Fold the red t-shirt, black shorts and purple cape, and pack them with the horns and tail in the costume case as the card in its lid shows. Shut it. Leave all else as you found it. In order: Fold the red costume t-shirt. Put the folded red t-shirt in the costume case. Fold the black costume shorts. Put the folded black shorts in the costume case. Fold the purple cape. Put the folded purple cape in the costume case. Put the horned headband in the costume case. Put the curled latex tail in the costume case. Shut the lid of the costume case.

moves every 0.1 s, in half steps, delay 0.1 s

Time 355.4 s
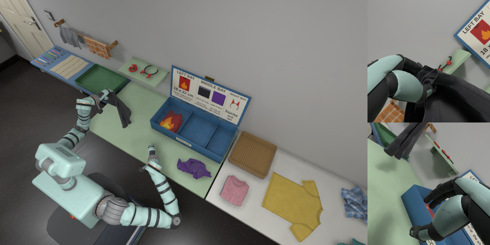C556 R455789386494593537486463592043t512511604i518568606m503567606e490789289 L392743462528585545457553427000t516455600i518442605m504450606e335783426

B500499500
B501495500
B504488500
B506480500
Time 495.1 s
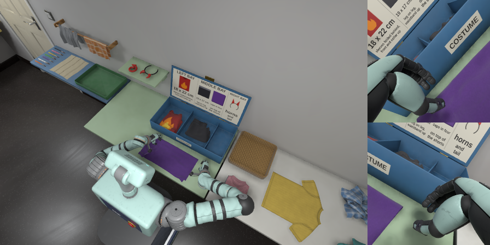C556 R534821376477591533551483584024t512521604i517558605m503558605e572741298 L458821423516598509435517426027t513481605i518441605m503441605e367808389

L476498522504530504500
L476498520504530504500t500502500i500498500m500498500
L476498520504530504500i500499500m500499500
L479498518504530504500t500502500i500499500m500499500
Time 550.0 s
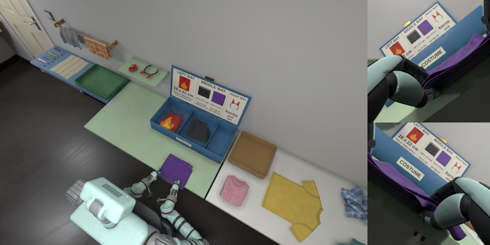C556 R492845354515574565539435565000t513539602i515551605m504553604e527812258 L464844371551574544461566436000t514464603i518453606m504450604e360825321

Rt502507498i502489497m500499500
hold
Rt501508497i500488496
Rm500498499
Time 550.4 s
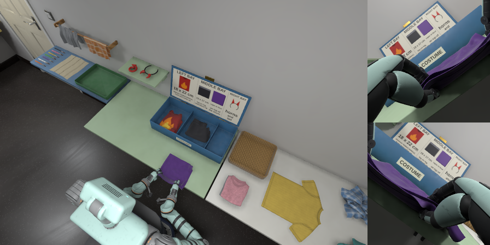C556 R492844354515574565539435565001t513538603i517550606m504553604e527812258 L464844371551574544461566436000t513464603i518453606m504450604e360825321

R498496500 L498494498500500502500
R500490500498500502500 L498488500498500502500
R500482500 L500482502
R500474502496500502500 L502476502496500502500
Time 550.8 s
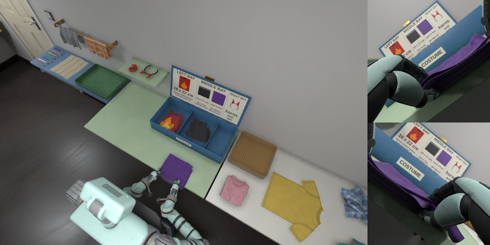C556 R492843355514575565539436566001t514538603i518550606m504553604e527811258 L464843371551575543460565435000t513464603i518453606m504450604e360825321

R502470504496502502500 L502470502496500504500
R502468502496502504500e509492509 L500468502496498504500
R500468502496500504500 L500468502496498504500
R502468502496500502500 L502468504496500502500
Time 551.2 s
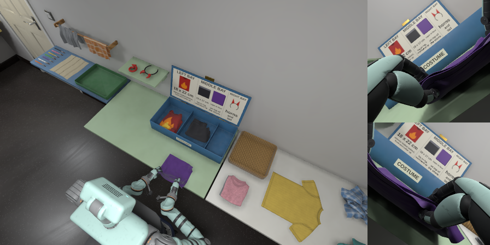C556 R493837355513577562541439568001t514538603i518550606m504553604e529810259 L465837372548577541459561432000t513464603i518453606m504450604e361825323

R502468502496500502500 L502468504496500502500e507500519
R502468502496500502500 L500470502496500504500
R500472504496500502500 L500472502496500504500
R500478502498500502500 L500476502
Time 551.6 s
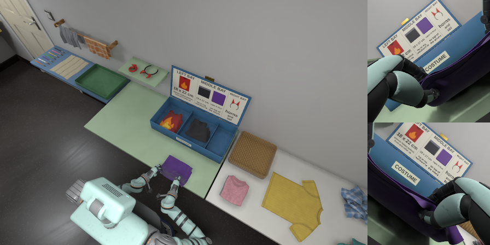C556 R493831356512580559542442570001t514538603i518550606m504553604e530809260 L465831373547580538458558430000t513464603i518453606m504450604e363825326

R500484500 L500484500498500500500
hold
hold
hold
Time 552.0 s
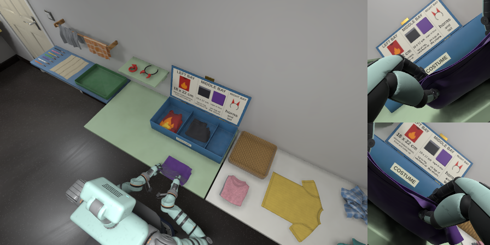C556 R493829356511580559542443570001t514538603i518550606m504553604e531808261 L465828373547580537458557430000t513464603i518453606m504450604e364826327

hold
R502486504498500502500 L502488504498500502500
R505474510494500504500 L505476510496500504500
R511464517492500505500e510486525 L509464519494500504500
R514456521492502505500e514482531 L512456523492500505500
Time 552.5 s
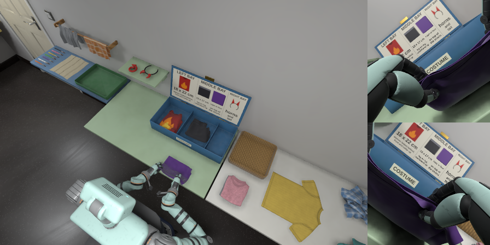C556 R494825358509582556543446572001t514538603i518550606m504553604e531808262 L466825375545582535457555428000t513464603i518453606m504450604e366826328

R514454523492500505500 L512454525490500505500
R514452525490500505500 L514454525490500505500e548496534
R514454525490500505500 L514454527492500505500e547490546
R516456527492500505500 L516454527492500505500e544484555
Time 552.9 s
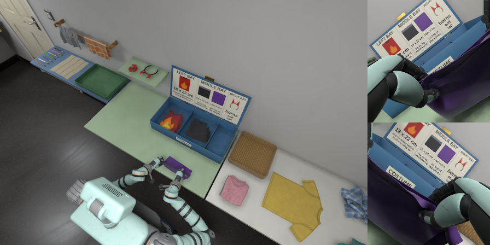C556 R498816364506587550546453576001t514538603i518550606m504553604e534804269 L470816381542586529454547424000t513464603i518453606m504450604e375825335

R518456529492500505500 L516456529491500507500e542478559
R518458531490500505500 L518458531491500507500e542474561
R520460532490500505500 L518460531490500505500e540470561
R520460532492500505500 L518460531490500505500e538466557
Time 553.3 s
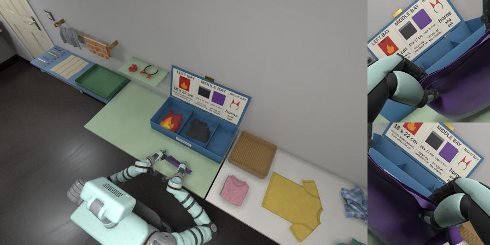C556 R502807370502590543548461579001t514538603i518549606m504553604e536799277 L474807387537590522452539421000t513464603i518453606m504450604e385821347

R518458531492500505500 L518460531492500505500e541466547
R518458531492500505500 L518458531492500505500t501488495i499513495e539464545
R520458530492502505500 L518458531492498505500t501490496i499512495e534460549
R520456532494500506500 L518458531492498503500e535460543
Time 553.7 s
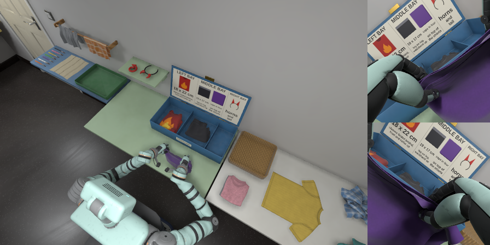C556 R506799378498593536549469581001t514538603i518549606m504553604e538792286 L478799395533593515451531419000t513464603i518453606m504450604e394813359

R518458531494500504500 L518458531494500504500
R518458529494500504500 L518456531494500504500
R518456527494500504500 L518456529494500504500e532456534
R516454525494500504500 L516454525494500504500e525452536
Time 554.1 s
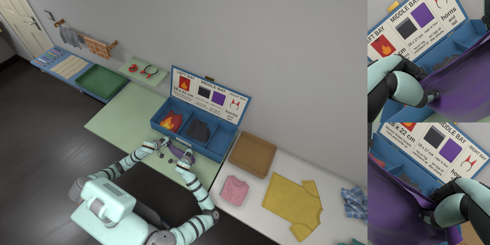C556 R510790385494595531550476583001t514538603i518549606m504553604e539785293 L482790402530595510450524417000t513464603i518454606m504450604e402805366

R510452521494500504500 L510452521496500504500t501488495i499513495e522454534
R509450517496500504500 L507452515496500502500t501489496i499512495e520458528
R507448513496500502500 L505448512496500502500
R505448508498500502500 L505446510498500502500i497511496
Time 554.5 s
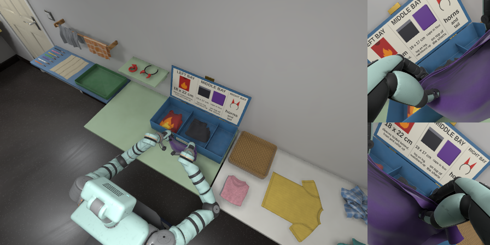C556 R513780390492596527551481584001t514538603i518549606m504553604e539777300 L485781407527596506449519416000t514464603i520454606m504450604e407795373

R502456504498500502500 L504456504498500502500
R500466500 L500468500
R500480500 L498482500i499512495
L498492498
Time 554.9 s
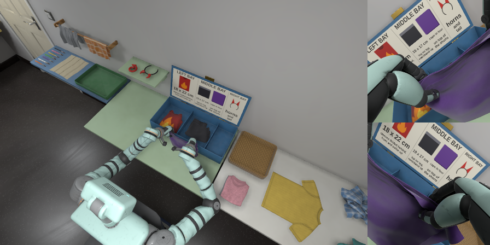C556 R514772391491596525551483584001t514538603i518549606m504553604e539770303 L486773408526596504449517416000t513464603i517454606m504450604e412788376

R498496498
hold
hold
hold
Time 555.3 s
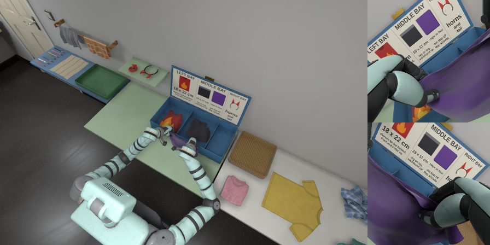C556 R514772391491596525551483584001t514538603i518549606m504553604e539770303 L486772408526596504449518416000t513464603i517454606m504450604e413788376

hold
hold
hold
hold
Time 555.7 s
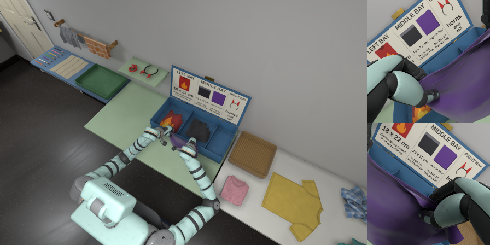C556 R514772391491596525551483584001t514538603i518549606m504553604e539770303 L486772408526596504449518416000t513464603i517454606m504450604e413788376

hold
hold
hold
B502500500
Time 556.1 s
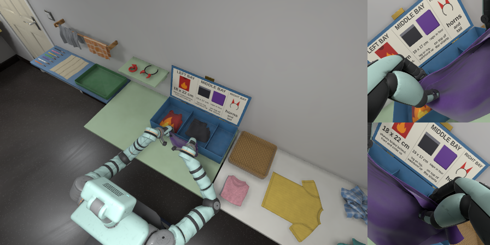C556 R514772391491596525551483584001t514538603i518549606m504553604e539770303 L486772408526596504449518416000t513464603i517454606m504450604e413788376

B510501500
B522502500
B535503499
B545504499
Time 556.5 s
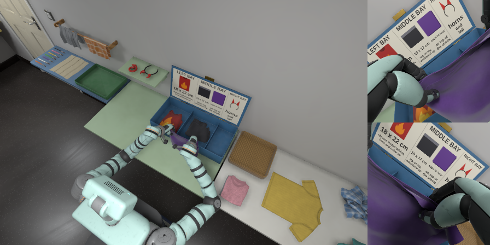C556 R517771398491596526551482584001t514538603i518549606m504553604e543770312 L489772414527596505449518416000t513464603i517454606m504450604e417788384

B550504499
L500500504498500500500 B549504499
B545504499
B536503500
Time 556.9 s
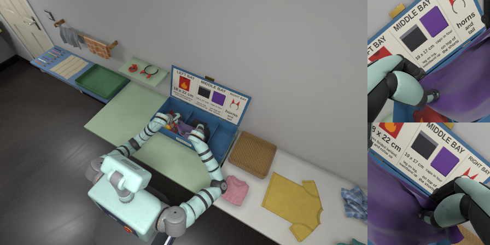C556 R529773419491596525551483584001t514538603i518549606m504553604e552770330 L501773436526596503449517416000t513464603i517454606m504450604e427788403

B524502500
B511501500
hold
hold
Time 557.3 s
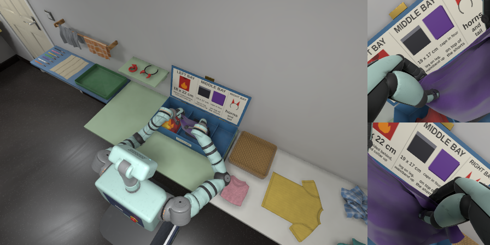C556 R531773425491596525551483584001t514538603i518549606m504553604e556770336 L503773442526596503449517416000t513464603i517454606m504450604e430788409

hold
hold
hold
hold
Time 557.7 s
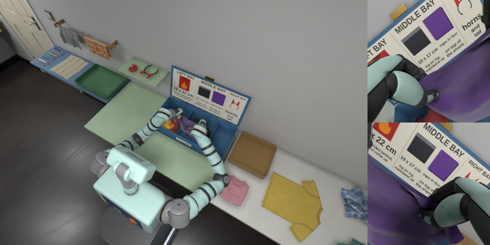C556 R531772424491596525551483584001t514538603i518549606m504553604e555770336 L503772440526596504449517416000t513464603i517454606m504450604e430788409

hold
hold
hold
hold
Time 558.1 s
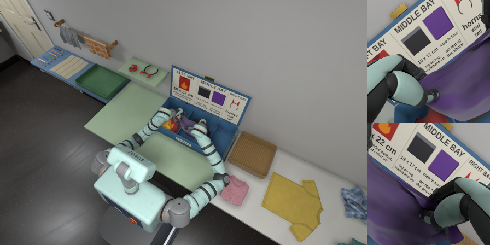C556 R531772424491596525551483584001t514538603i518549606m504553604e555770336 L503772441526596504449517416000t513464603i517454606m504450604e430788409

hold
R501498510 L501498510
R504498520 L504496520
R508498533 L508498533
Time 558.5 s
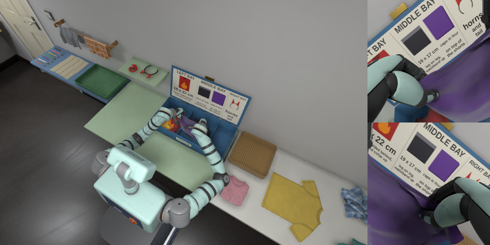C556 R532772426491596525551483584001t514538603i518549606m504553604e554770337 L504772443526596504449517416000t513464603i517454606m504450604e429787410

R513500541 L511500541
R515502543t501511495i499488495m500498499 L515500543t502486494i499514494m500503499
R519502542t501514494i499486495m500497499 L519502542t502483492i499516493m500504498
R521506540502500498500t502517492i499484494m500496499 L521504540502500498500t503480490i499518492m500505498
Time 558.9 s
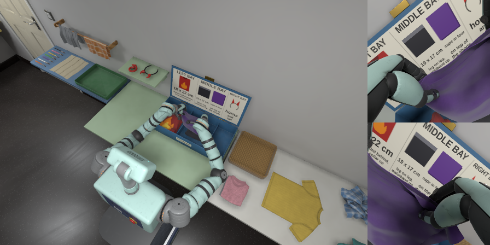C556 R535773435491596525551483584001t514538603i518549605m504553604e552768341 L507773452526596503449517416000t512464603i516454606m503450604e429783412

R523508538t502520490i498482492m500495498 L521506540t504477488i500520490m500506497
R523510538504500498500t502523488i497480491m500493498 L521508538t504475486i498522489m500507497
R523512538t503526485i496479489m500492497 L523512538502500498500t503473485i497523488
R523516536504500498500 L523516538504500496500m501507497
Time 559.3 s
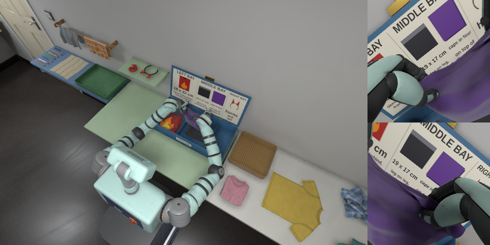C556 R540776444491596526551482584000t514538603i520548606m504552604e548767345 L512776461526596504449517416000t513464603i518454606m503451604e431778414

R523518536i496478489 L521518536504500496500t504473485
R521518536504500496500 L519518536
R520518534 L520520534504498498500i497524488
R520522532504500498500 L520522532504500496500m500507497
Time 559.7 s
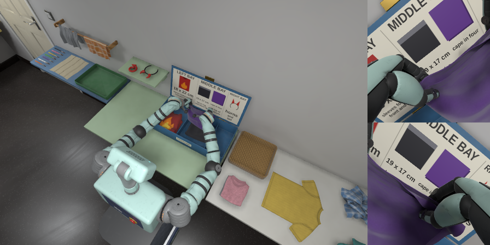C556 R545781453493596528551480584000t513538603i519549606m504552604e544765349 L517781470528596506449520416000t513464603i518454606m504452604e433774414

R520526530504500498500 L520526532504500496500
R518528529 L518528529t504472484
R518528527504500498500 L516530525504500498500
R514524521504500496500 L513524519m500507497
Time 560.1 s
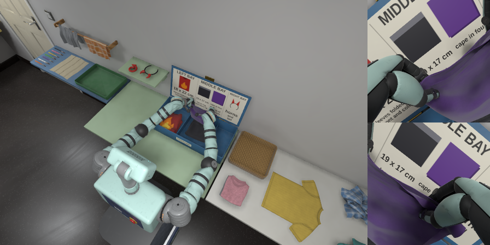C556 R550788461493595530550477584000t513538603i519549606m504552604e537762355 L523788478529595509450523417000t513465604i518454606m504452604e438768413

R507518513 L507516513502500498500
R504506502t503523487i497480490m500493497 L502506504
Rt502516492i498484493m500496498 Lt503477489i498520491m501505498
R498496494t501510496i498489496m500498499 L496496496t502485494i498515494m501502499
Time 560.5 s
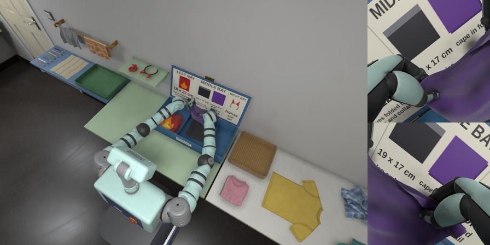C556 R552791464494595531550476583000t514538603i520549606m504552604e534761357 L524791480530595509450524417000t513465604i518454606m503452604e440766413

Lt502487495i499513495
Lt502486495
hold
R496496494
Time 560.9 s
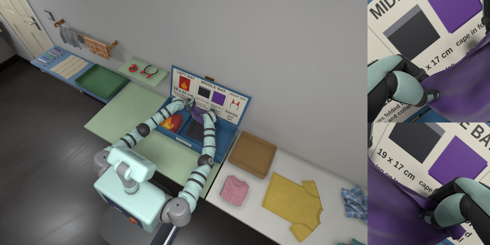C556 R552791464494595531550476583000t513538603i519549606m504552604e534761357 L524791480530595509450524417000t513465604i519455606m504452604e440766413

R497496492 L494496494
hold
Li497513495
hold
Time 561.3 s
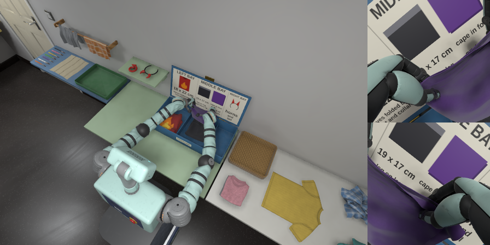C556 R552791463494595531550476583000t513538603i519549606m504552604e535762356 L524791480530595509450524417000t513465604i520455606m504451604e440767413

hold
hold
hold
hold
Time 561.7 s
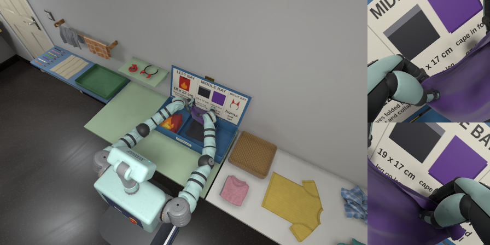C556 R552791463494595531550476583000t513538603i519549606m504552604e535762356 L524791480530595509450524417000t513465604i519455606m504451604e440767413

hold
hold
hold
hold
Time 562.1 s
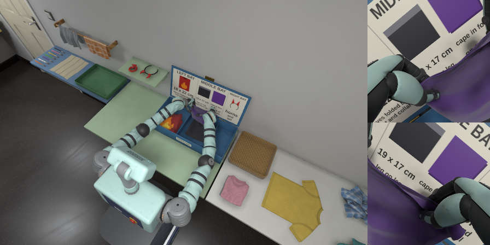C556 R552791463494595531550476583000t513538603i519549606m504552604e535762356 L524791480530595509450524417000t513465604i519455606m504451604e440767413

hold
R502500500506500496500 L500500500506500496500
R504504504513502493500 L504506506513500493500
R504510506515502491500 L505512508515500491500
R504516504515500491500 L504514504513500491500
